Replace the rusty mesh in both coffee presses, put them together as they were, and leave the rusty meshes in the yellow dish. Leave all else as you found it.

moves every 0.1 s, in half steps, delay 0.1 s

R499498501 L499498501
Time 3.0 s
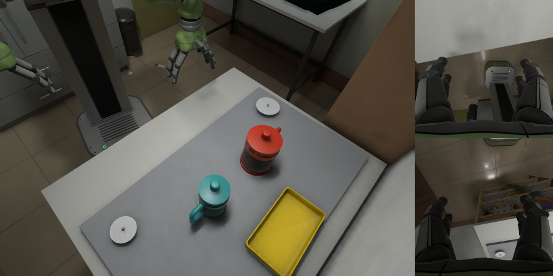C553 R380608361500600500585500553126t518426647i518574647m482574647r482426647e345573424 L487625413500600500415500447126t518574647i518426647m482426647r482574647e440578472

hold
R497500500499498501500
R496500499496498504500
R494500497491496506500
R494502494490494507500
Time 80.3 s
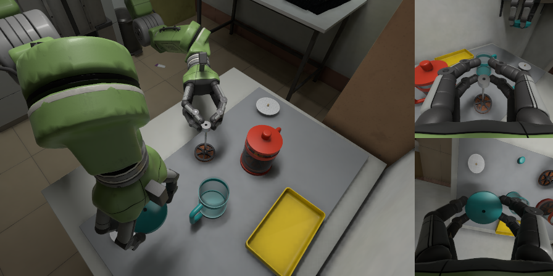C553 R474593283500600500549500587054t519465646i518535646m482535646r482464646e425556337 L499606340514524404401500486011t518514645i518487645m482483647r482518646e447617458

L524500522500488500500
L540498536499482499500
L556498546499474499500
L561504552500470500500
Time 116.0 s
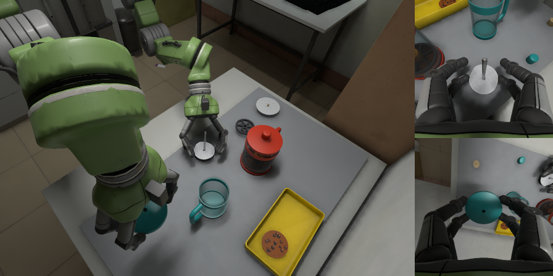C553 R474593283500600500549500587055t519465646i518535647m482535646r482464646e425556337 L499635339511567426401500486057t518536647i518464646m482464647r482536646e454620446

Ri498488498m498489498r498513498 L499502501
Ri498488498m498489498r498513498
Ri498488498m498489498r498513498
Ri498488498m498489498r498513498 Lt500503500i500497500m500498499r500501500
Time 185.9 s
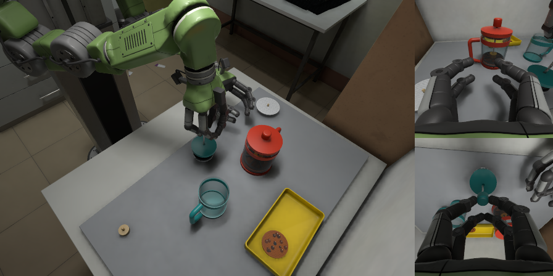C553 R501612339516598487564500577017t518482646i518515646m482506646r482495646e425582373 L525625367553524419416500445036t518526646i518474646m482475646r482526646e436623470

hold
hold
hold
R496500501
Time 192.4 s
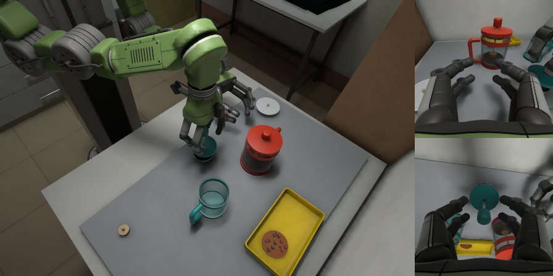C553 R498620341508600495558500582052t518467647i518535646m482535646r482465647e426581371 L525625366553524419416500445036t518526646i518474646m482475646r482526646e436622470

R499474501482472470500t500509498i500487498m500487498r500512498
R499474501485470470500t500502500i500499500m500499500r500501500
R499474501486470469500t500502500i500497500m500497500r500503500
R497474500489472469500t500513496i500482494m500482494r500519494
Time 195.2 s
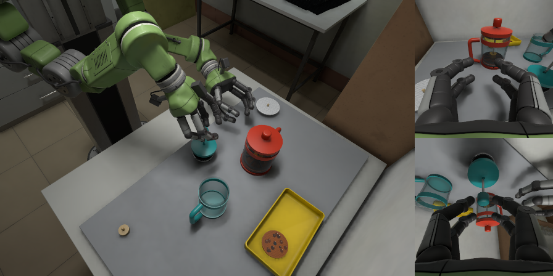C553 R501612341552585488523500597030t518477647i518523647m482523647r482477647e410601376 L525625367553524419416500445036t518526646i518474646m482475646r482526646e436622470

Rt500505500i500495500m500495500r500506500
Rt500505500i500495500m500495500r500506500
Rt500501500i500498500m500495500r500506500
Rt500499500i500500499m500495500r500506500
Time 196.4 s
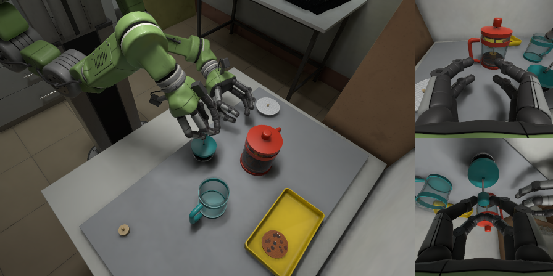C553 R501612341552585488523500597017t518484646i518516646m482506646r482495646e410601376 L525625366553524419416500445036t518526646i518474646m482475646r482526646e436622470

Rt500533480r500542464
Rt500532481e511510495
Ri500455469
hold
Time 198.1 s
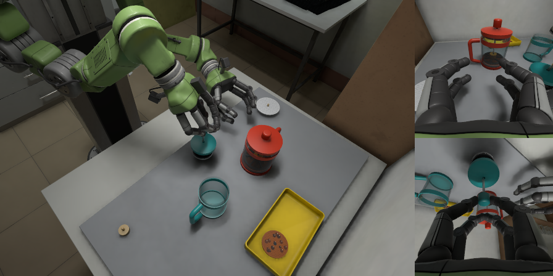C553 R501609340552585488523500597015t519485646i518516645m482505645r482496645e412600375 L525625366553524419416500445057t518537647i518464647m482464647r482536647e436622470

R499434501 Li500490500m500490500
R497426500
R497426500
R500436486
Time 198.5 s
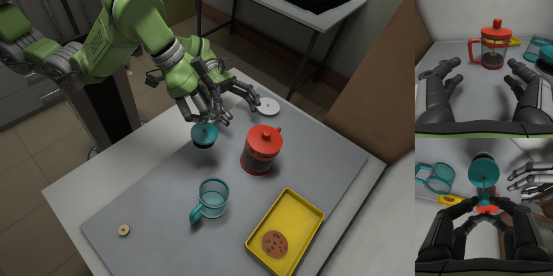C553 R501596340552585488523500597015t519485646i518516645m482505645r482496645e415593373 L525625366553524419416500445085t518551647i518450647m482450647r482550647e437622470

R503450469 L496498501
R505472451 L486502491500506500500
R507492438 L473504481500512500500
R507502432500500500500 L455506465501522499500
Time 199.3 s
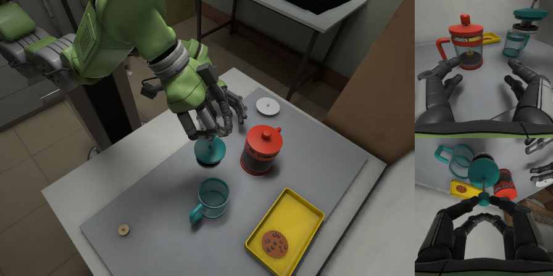C553 R505586317551585489522499597015t519485646i518516645m482505645r482496645e423580358 L510627354532525408406500467086t518551647i518449647m482449647r482551647e439624468

R507502435 L449502427500528500500
R505502448 L468496417500520500500
R503500466 L485492412500514500500
R500498483 L499490415
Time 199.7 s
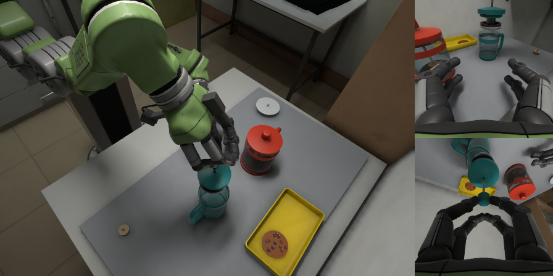C553 R507587305551585489522499597015t519485646i518516645m482505645r482496645e425577352 L501627340517524404401500483086t518551647i518449647m482449647r482551647e445625461

L506490422
L507490441
L505492459
L502496479
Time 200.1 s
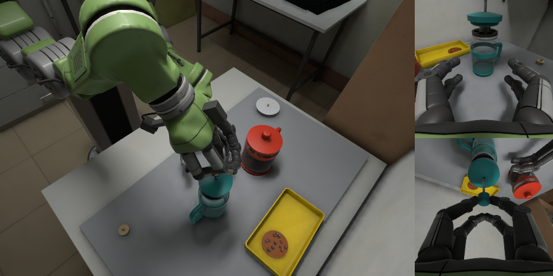C553 R507587302552585488523500597015t519485646i518516645m482505645r482496645e425577351 L501626323513524404401500486086t518551647i518449647m482449647r482551647e453623448

hold
hold
hold
hold
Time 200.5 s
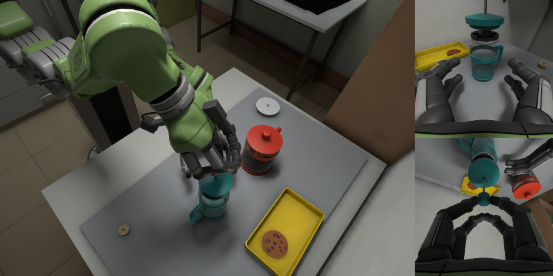C553 R507587302552585488523500597015t519485646i518516645m482505645r482496645e425577351 L501626320514524404401500486086t518551647i518449647m482449647r482551647e454623446

L500498503
R500498503
L500498503
hold
hold
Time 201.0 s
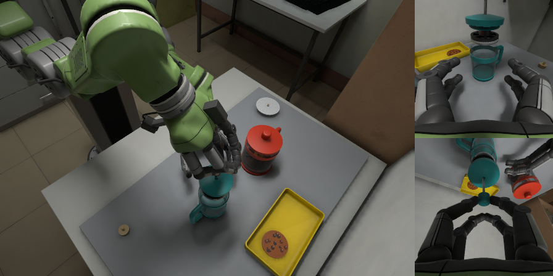C553 R507587302552585488523500597015t519485646i518516645m482505645r482496645e425577351 L502626320514524404401500486086t518551647i518449647m482449647r482551647e454623446

hold
hold
R493498504499500496500 L499508493t500496500i500502500m500501500r500498500
R489500505497500489500 L500520483t500492500i500508500m500508500r500491500
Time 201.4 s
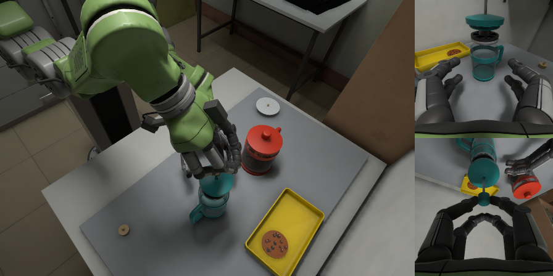C553 R507587302552585488523500597015t519485646i518516645m482505645r482496645e425577351 L502625320514524404401500486086t518551647i518449647m482449647r482551647e454623446

R483500508496500482500 L502528473t500498500i500502500m500502500r500498500
R477500508495500477500 L503532466t500497500i500505500m500506500r500494500
R479502507495500480500 L504522458t500503500i500498500m500499500r500503500
R487500507497498486500 L504508455
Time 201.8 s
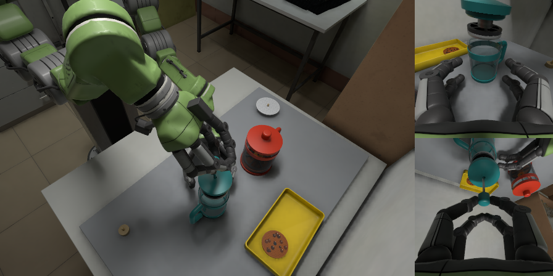C553 R504587304562577485523500597015t519485646i518516645m482505645r482496645e419586353 L503631314514524404401500486077t518546647i518454647m482453647r482546647e456623441

R494498503499498493500t500531482i501455468 L505500462r500503500
R497498503 L503500472
L502498484m500499500
hold
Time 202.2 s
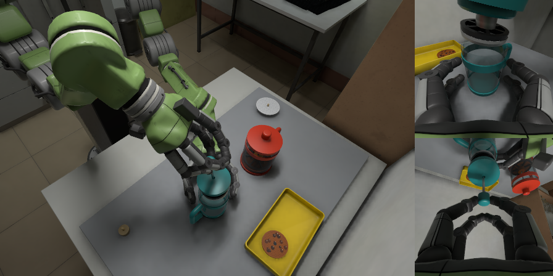C553 R503588304567573485522500598015t519485646i518516645m482505645r482496645e416590355 L504633304514524404401500486080t518548647i518452647m482453647r482548647e459621433

L499498504
hold
R499498501
hold
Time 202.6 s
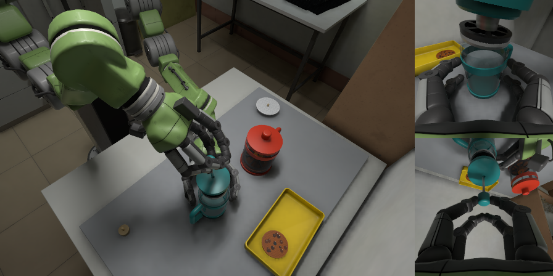C553 R503587304567573485522500598015t519485646i518516645m482505645r482496645e416590355 L504633305514524404401500486080t518548647i518452647m482452647r482548647e459621433

Lt500498500i500501500m500501500r500498500
Lt500493500i500507500m500507500r500493500
Lt500498500i500503500m500503500r500497500
Lt500487499i500519498m500519498r500481498
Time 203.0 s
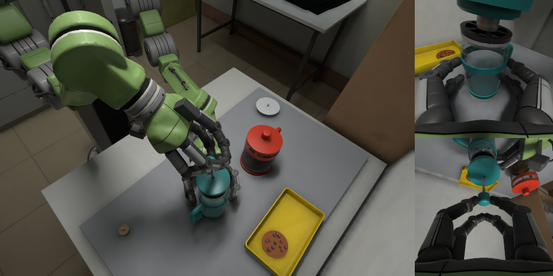C553 R503588304567573485522500598015t519485646i518516645m482505645r482496645e416590355 L504633304514524404401500486073t518544647i518455647m482455647r482544647e459621433

Lt500497500i500503500m500503500r500497500
Lt500496500r500500501
Lt500489499i500517498m500517498r500482498
Lt500476495i500537490m500537490r500463490
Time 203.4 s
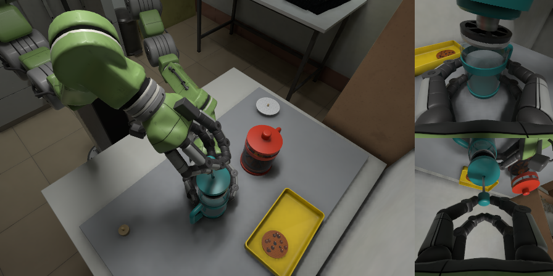C553 R503588304567573485522500598015t519485646i518516645m482505645r482496645e416590355 L504633305514524404401500486066t518541647i518459647m482459647r482542647e459621433

Lt500464488i500552478m500552478r500448478
Lt500468490i500547482m500547482r500453482
Lt500473493i500539487m500540487r500460487
Lt500479496i500532492m500533492r500467492
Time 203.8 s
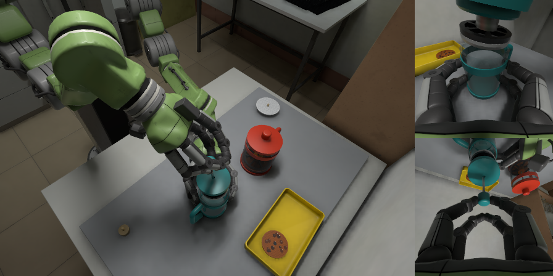C553 R503588304567573485522500598015t519485646i518516645m482505645r482496645e416590355 L504633304514524404401500486061t518538646i518461646m482461646r482539646e459621433

Lt500483497i500527494m500527494r500473494
Lt500486497i500523495m500524495r500476495
Lt500486498i500522496m500522496r500477496
R497502503i501455467 Lm500523496
R497506503 Lt500483497i500525495m500525495r500473494
R499510501 Li500526495m500527495r500472494
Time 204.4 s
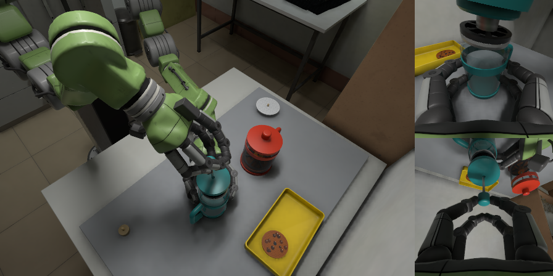C553 R503588304567573485522500598015t519485646i518516645m482505645r482496645e416590355 L504633304514524404401500486062t518539646i518461646m482461646r482540647e459621433

R500510503i501455468 Li500526494m500527494
R496508504
R490502504 Lm500526495
R487500504i501455467
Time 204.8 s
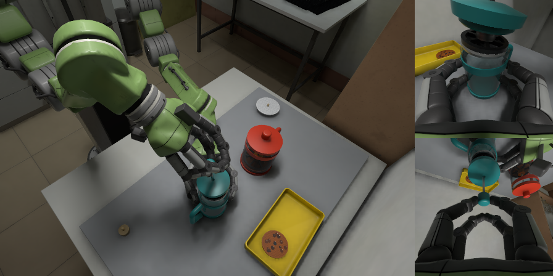C553 R503591304567573485522500598015t519485646i518516645m482505645r482496645e415592355 L504633304514524404401500486062t518539646i518461646m482461646r482540647e459621433

R487500507i501455467
R496500504500500503500i501455467
R504500501501500507500i501455467
R508502500504500510500i501455467
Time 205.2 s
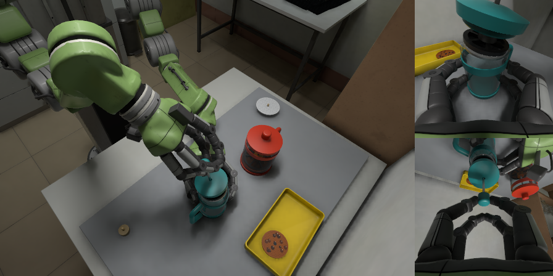C553 R501591305566573485522500598015t519485646i518516645m482505645r482496645e414592356 L504633305514524404401500486062t518539646i518461646m482461646r482540647e459621433

R508502500503500511500i501455467
R508500500501500510500i501455467
R508500500501500507500i501455467
R510500502501500507500i501455467
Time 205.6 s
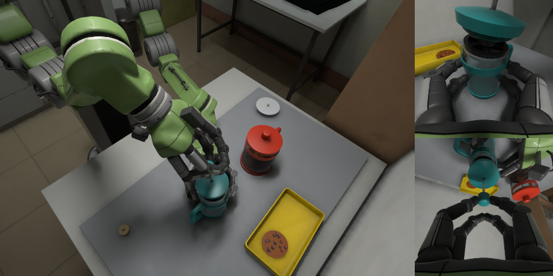C553 R503592304561578486522500598015t519485646i518516645m482505645r482496645e418588354 L504633305514524404401500486062t518539646i518461646m482461646r482540647e459621433

R510502502503502509500i501455467
R508502500503502509500i501455467
R508502500501500507500i501455467
R506502500500500506500i501455467
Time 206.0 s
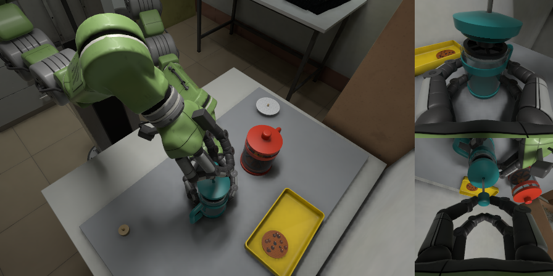C553 R505593304556582487523500597015t519485646i518516645m482505645r482496645e421584353 L504633305514524404401500486062t518539646i518461646m482461646r482540647e459621433

R501502501500500503500i502455467
Ri502455467
R497500503i502455468
Ri502455468
R501508501501500501500i502455467
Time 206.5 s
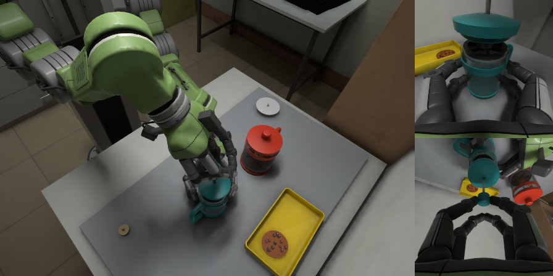C553 R506593303554584488522500597015t519485646i518516645m482505645r482496645e422583353 L504633305514524404401500486062t518539646i518461646m482461646r482540647e459621433

R503520500i502455467
R503528500500500503500i502455468
R503532500i502455468
R501534501i502455468
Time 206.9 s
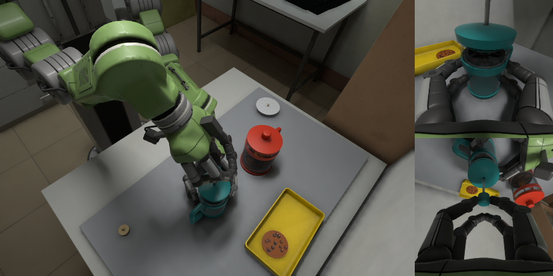C553 R507597303552584488522500597015t519485646i518516645m482505645r482496645e423584353 L504633305514524404401500486062t518539646i518461646m482461646r482540647e459621433

R499538501i502455468
R499540501i502455468
R499538501i502455468
R499530501i502455468
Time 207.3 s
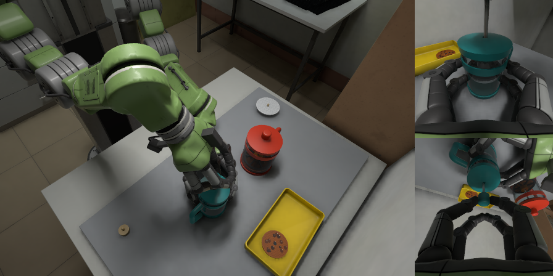C553 R507604303552585488522500597015t519485646i518516645m482505645r482496645e422588354 L504633305514524404401500486062t518539646i518461646m482461646r482540647e459621433

R499526501i502455467
R499522501i502455467
R499518501i502455468
R499512501i502455468
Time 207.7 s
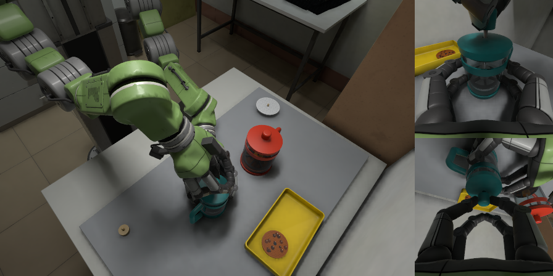C553 R507609303552585488522500597015t519485646i518516645m482505645r482496645e421591354 L504633305514524404401500486062t518539646i518461646m482461646r482540647e459621433

Ri502455468
Ri502455467
Ri502455467
R499504501t500527486i502460474m500463473r500537472 Lt500486498i500522496m500522496r500477495
Rt500512495i501481492m500482491r500518490 Lt500494499i500509499m500509499r500490499
Rt500499500i500500501m500500501r500500501 Lt500501500i500499500m500499500r500501500
Rt500499500i500501500m500501500r500499500 Lt500501500
Rt500499500i500501500m500501499r500499499 Lt500502500i500499500m500499500r500501500
Rt500499500i500501500m500501499r500499499 Lt500502500i500498500m500498500r500502500
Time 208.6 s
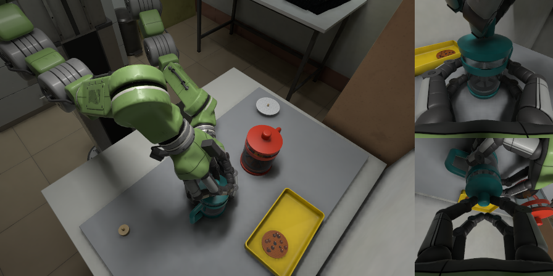C553 R507611303552584488522500597019t518483646i518518646m482508646r482494647e421592355 L504633305514524404401500486066t518541646i518459646m482459646r482542647e459621433

Rt500496500i500504500m500504500r500496500 Lt500504500i500496500m500496500r500504500
Rt500493500i500506500m500511500r500489500 Lt500503500
Ri500506501m500511501r500487501 Li500497500r500502500
Rt500498501i500502501m500509501
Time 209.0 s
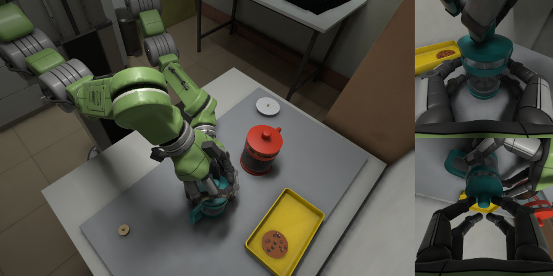C553 R507611303552585488522500597029t518478646i518522646m482514646r482488646e421592355 L504633304514524404401500486073t518545646i518456647m482456646r482545647e459621433

Rt500502501i500499501
Ri500497500r500497500
Rt500502500
Rm500501500
hold
